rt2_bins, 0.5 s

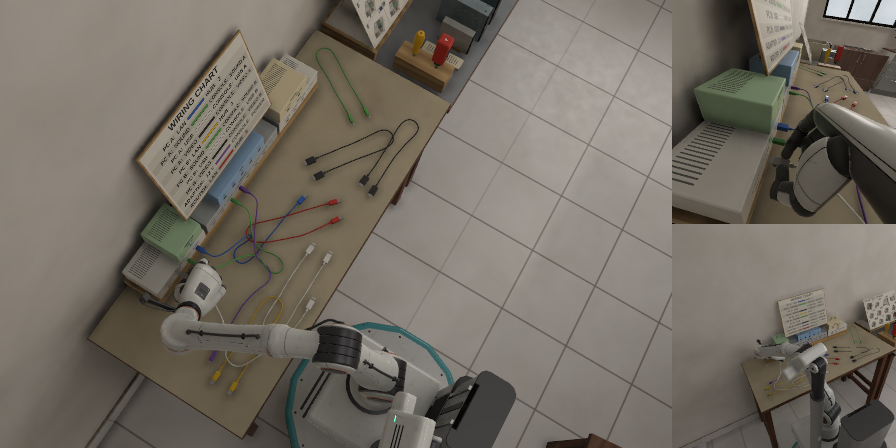R 663 44 62, 45 -8 -89, -9 -99 5, 2, tips 25 49 155, 26 81 157, 9 64 89, -14 61 79, -31 59 72. Base. Camera 139 310 1973, 13 -31 -94, -85 -52 6

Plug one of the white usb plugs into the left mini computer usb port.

0 131 128 128 128 128 128 254 128 128 128 128 128 128 128 128 128 128 128 128 128 128 128 128 128 128
